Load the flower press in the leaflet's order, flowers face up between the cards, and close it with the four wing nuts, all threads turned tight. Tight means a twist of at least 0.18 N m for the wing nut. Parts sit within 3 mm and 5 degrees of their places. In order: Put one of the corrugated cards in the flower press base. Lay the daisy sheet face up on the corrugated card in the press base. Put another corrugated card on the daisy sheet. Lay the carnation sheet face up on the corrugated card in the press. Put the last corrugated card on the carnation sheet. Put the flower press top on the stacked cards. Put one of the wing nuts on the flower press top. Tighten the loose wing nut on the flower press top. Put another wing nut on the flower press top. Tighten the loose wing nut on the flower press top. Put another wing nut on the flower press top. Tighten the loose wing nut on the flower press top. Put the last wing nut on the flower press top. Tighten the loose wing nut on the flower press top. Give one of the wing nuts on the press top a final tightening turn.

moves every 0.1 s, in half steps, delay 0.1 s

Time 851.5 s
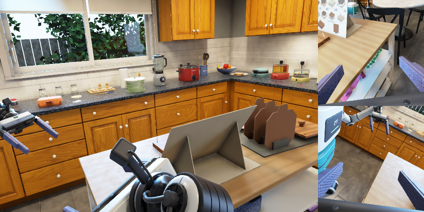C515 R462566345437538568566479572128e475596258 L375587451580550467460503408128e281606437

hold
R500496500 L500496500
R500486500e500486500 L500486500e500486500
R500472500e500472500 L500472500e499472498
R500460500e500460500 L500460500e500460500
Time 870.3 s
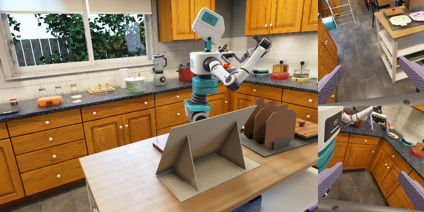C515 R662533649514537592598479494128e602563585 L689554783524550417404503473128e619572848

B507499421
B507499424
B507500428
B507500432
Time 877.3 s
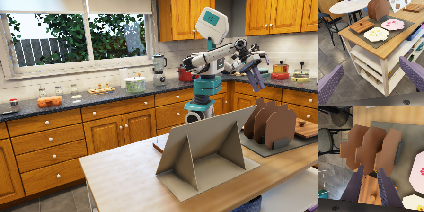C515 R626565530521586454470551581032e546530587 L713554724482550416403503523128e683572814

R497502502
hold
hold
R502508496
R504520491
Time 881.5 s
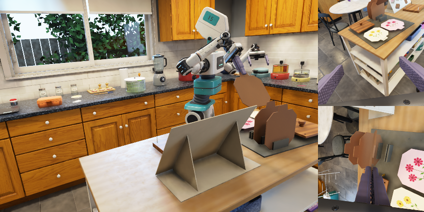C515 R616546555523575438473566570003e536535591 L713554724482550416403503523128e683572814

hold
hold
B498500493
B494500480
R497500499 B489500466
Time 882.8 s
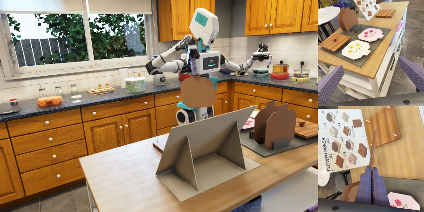C515 R543546567500575434500566575003e482536629 L695554690453550428417503556128e700572785

B484501446
R503500501 L501500502 B487501457
B491500470
R503500498 L503500501 B495500485
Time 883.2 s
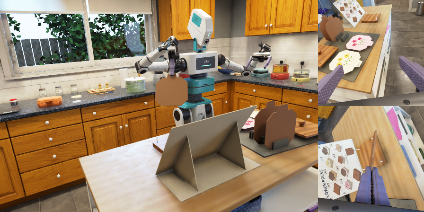C515 R513546582489575434513566574003e463536653 L683554677441550437428503569128e703572770

R503500498 L503500501
hold
R502500499
L498500501
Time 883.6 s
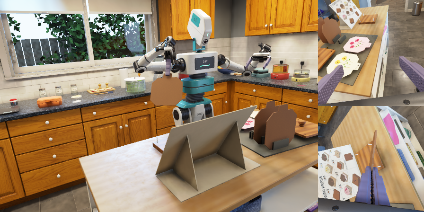C515 R509546584487575435514566573003e461535656 L682554675440550438430503571128e704572768

hold
hold
hold
R486504490497494499500
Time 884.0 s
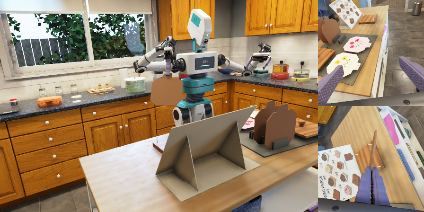C515 R509546584487575435514566573003e461535656 L681554676440550438430503571128e704572768

R471510476492486498500
R453526451485476498500
R445542430479468497500
R453560416476464496500
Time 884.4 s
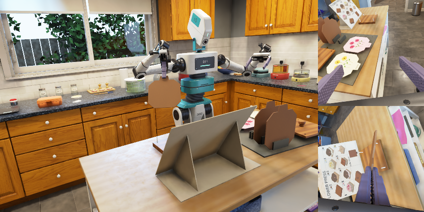C515 R500552574501568427503573568003e457553663 L681554676440550438430503571128e704572768

R466570408475462497500
R488576404477464498500e501552532
R503578402479468497500
R515578403479470497500
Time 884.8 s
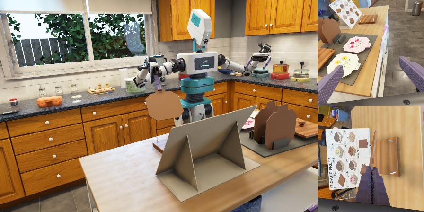C515 R496566556521557421490582556003e458565669 L681554676440550438430503571128e704572768

R524576410479472497500
R524564429485480498500
R520550448490486499500e504466472
R520540457492488498500e504460469
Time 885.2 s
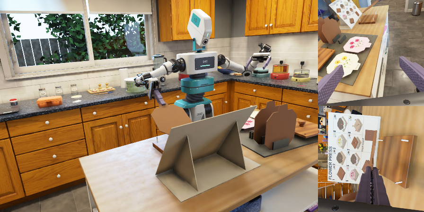C515 R501583537538546420482589542003e459561664 L681554675440550438430503571128e704572768

R515538460494490499500e511472465
R508534464494494499500
R509524473494496499500
R506512487497496499500
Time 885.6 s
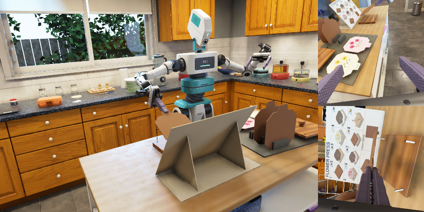C515 R503590530543543420480590538003e461559659 L681554675440550438430503571128e704572768

R502502496
hold
R500498500
hold
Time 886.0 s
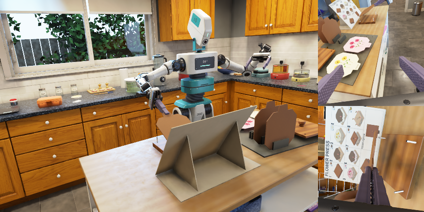C515 R504590529544542420480591537003e463562657 L681554676440550438430503571128e704572768

hold
R500498500
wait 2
R500508500500500500507
R502522499e502504499
R501538497500502500500e506516499
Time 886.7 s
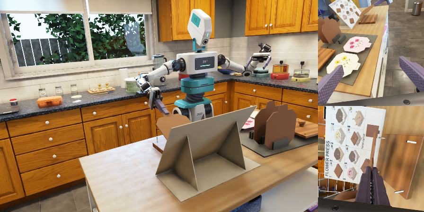C515 R504592529544542421480591537003e463562657 L681554676440550438430503571128e704572768

R501550497e512530500
R502554499
R501550502
R497548507
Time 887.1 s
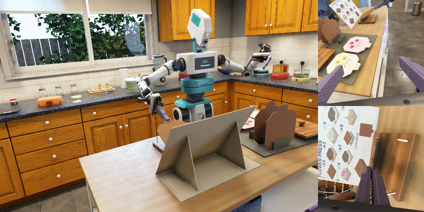C515 R504601529543542420480591537003e465568657 L681554676440550438430503571128e703572768

R495552510
R493558511
R495556510504500502507
R495548508
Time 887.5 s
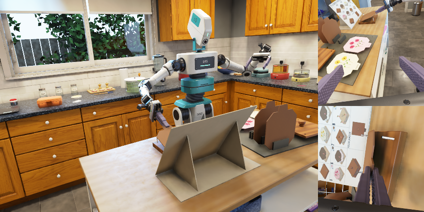C515 R503612531543540419481591536006e469578660 L681554676440550438430503571128e703572768

R497542507504500502507
R499530503
R498518501504500502510
R498510501504500502506
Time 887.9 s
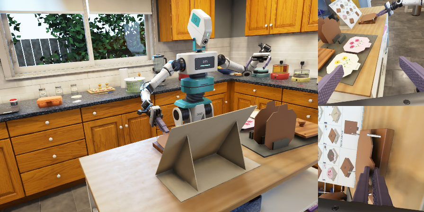C515 R503620532543541420480591536017e471582660 L681554676440550438430503571128e703572768

R499500498
hold
hold
hold
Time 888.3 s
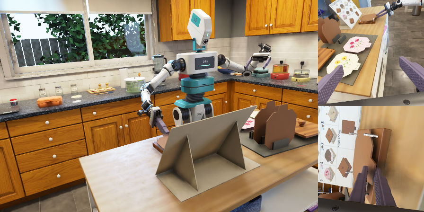C515 R503621532543542420480591537014e471581660 L681554676440550438430503571128e703572768

hold
hold
R497500507
R494500513
R485496526e477486524
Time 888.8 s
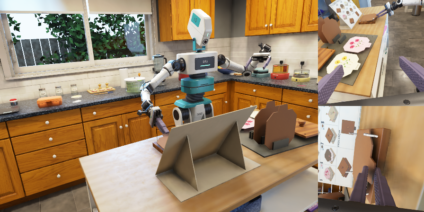C515 R502621533543543420480591537014e470581661 L681554675440550438430503571128e703572768

R477488538e466478535
R472472550
R476460557500502500503
R495448545500508500500e458452547
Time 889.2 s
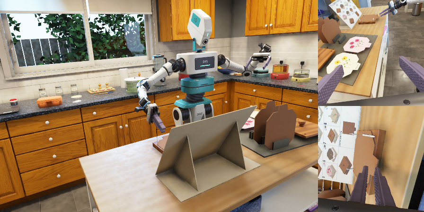C515 R497615544542543420480591537014e460574672 L681554676440550438430503571128e703572768

R516446533500512500500e466446533
R529450524500512500500e478458518
R537460517501512497500e492490514
R535468511501512497500e508534514
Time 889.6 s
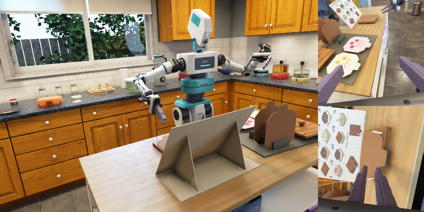C515 R502605550534543416483590540017e456566677 L681554676440550438430503571128e704572768

R534472509500514500500e521560511
R534476509500514500500e526560505
R547478515500518500500
R570480525500526500500
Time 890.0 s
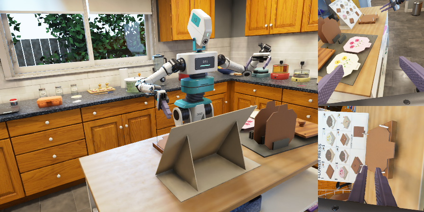C515 R511599552524543413488590542017e462580678 L681554676440550438430503571128e703572768

R584482533500534500500
R589490541498536501500
R591506547498538501500e605586461
R588520551500538500500e622584469
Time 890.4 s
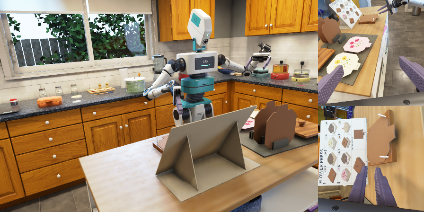C515 R530598561500543410499590543017e480598670 L681554676440550438430503571128e704572768

R586532555500534500500e626572483
R580548557500532500500e618558500
R571560555500530500500
R563566548500526500500
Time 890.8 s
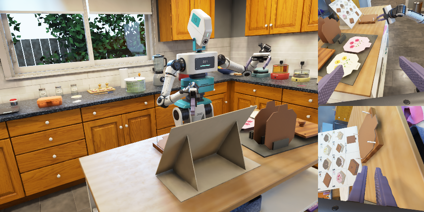C515 R548608573478543412511590541017e506612669 L681554676440550438430503571128e704572768

R551564541501520502500
R534546528501512502500
R519528516500506500500
R507514507
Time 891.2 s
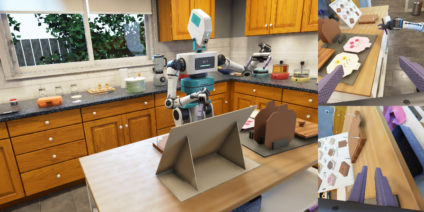C515 R557618580468542415515591540017e518615673 L681554676440550438430503571128e704572768

hold
hold
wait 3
R499502498
hold
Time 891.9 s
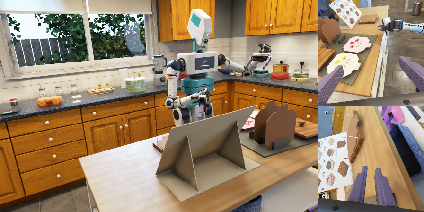C515 R557618580469543415515590540017e518616674 L681554676440550438430503571128e704572768

hold
hold
B498500503
B491500513
B480499530
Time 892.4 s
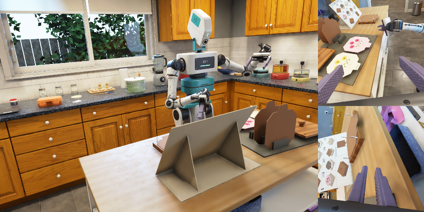C515 R557619580469543415515590540017e517616674 L681554676440550438429503571128e703572769

R502496503 L500498507 B468499546
B459498557
R502498503 B455498563
B455497564
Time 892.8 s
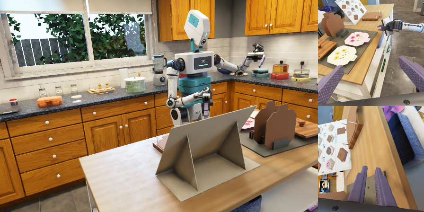C515 R571619590480543412510590542017e520616678 L682554701448550431421503561128e692572796

B459497560
B466498550
B475499536
R501502497 B487500520
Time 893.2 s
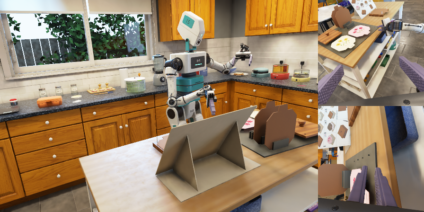C515 R588618609497542410501591542017e521616685 L675554740463550422410503544128e665573836

R498502497 B498500510
L503502493 B506500515
B511500531
R503500501 L502500503 B516501548
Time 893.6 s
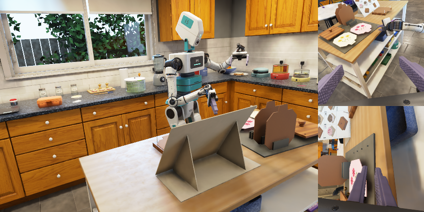C515 R596619611502543410499590543017e526616682 L676554745467550420408503540128e662572841

B519501560
B520501566
R501500502 B520501566
B519502561
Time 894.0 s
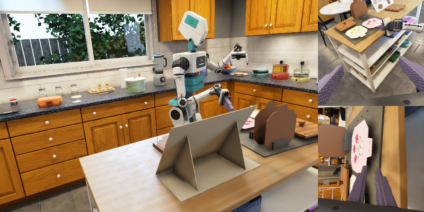C515 R630619616519543412491590542017e550616673 L684554763482550415403503522128e651572855

B517501552
B512501540
R499500498 B507500524
R496498498 L497498499
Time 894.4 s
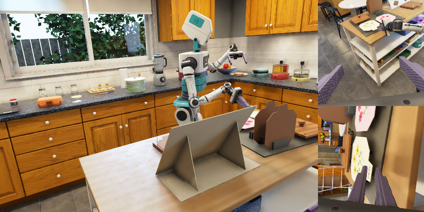C515 R656619625531543415485590540017e566616670 L688554778495550414400503508128e644572863

R496500498 L498500497
L500500496
hold
L501500502
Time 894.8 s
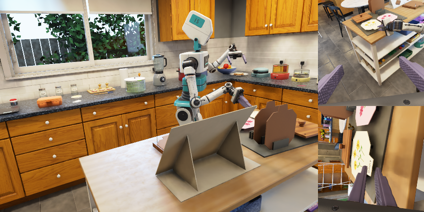C515 R656619625532543415485590540017e565616670 L688554778495550414400503508128e644572863

hold
hold
R502502496
R506504491
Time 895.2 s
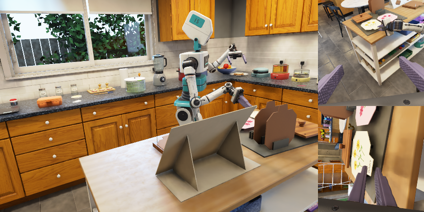C515 R656619625532543415485590540017e565616670 L688554779495550414400503507128e644572863

R512508481
R515514472
R517518463500498500500
R516518462
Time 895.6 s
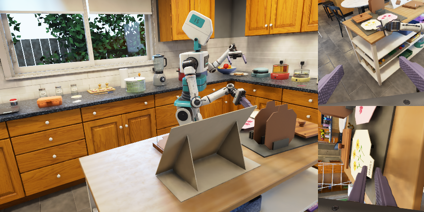C515 R659621620532543415485590540017e566615668 L688554779495550414400503507128e644572863

R511514472
R507508484
hold
hold
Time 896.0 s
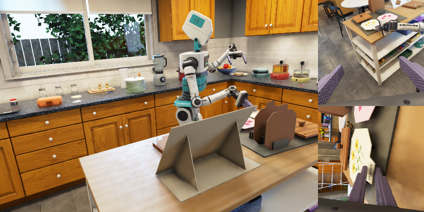C515 R661624614532543415485590540017e567614666 L688554779495550414400503507128e644572863

R500500500500500500482
hold
hold
hold
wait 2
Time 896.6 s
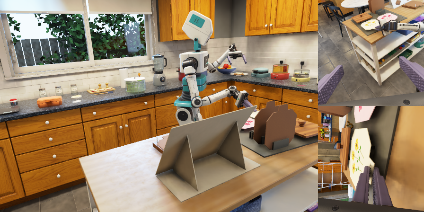C515 R661623614532542415485591539007e567614666 L688554779495550414400503507128e644572863

hold
hold
R499494503
R499478503
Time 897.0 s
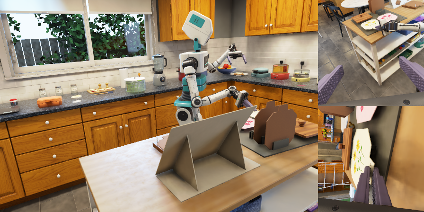C515 R661623614533540415486591538007e567614666 L688554779495550414400503507128e644572863

R498450504
R497426507
R496412509
R493408507
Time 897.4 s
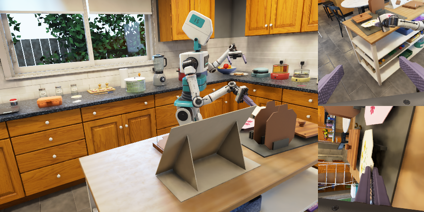C515 R661612615533541415486591538003e570613664 L688554779495550414400503507128e644572863

R480414494
R464422473
R443446446500498500500
R426464426
